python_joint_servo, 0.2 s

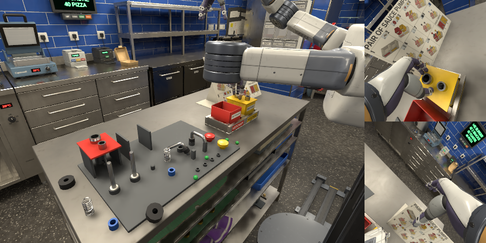R joints 112 25 -69 74 -107 100 -135, 623 -125 445, 0 0 -100, 100 0 0, 96, tips 15 -12 123, 21 106 124, 4 106 125, -13 107 122, -28 104 102. L joints 92 20 -95 109 69 -54 41, 458 -99 120, -3 -3 -100, -54 84 -1, 47, tips 15 -15 125, 24 -78 125, 6 -78 125, -10 -40 66, -21 -40 59. Torso joints 668. Base. Camera 233 792 421, 46 -77 -45, -86 -51 0
right.servo_j([1.960, 0.429, -1.196, 1.285, -1.873, 1.752, -2.358])
right.gripper.move(0.096)
right.move_thumb(0.015, -0.012, 0.123)
right.move_index(0.021, 0.106, 0.124)
right.move_middle(0.004, 0.106, 0.125)
right.move_ring(-0.013, 0.107, 0.122)
right.move_little(-0.028, 0.104, 0.102)
left.servo_j([1.603, 0.346, -1.650, 1.906, 1.203, -0.941, 0.707])
left.gripper.move(0.047)
left.move_thumb(0.015, -0.015, 0.125)
left.move_index(0.024, -0.078, 0.125)
left.move_middle(0.006, -0.078, 0.125)
left.move_ring(-0.010, -0.040, 0.066)
left.move_little(-0.021, -0.040, 0.059)
torso.move(0.668)
base.move(0.000, 0.000, 0.000)

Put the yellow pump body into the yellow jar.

right.servo_j([1.960, 0.429, -1.196, 1.286, -1.873, 1.753, -2.357])
left.servo_j([1.643, 0.367, -1.615, 1.922, 1.259, -0.974, 0.699])
left.move_thumb(0.015, -0.016, 0.125)
left.move_little(-0.021, -0.039, 0.059)
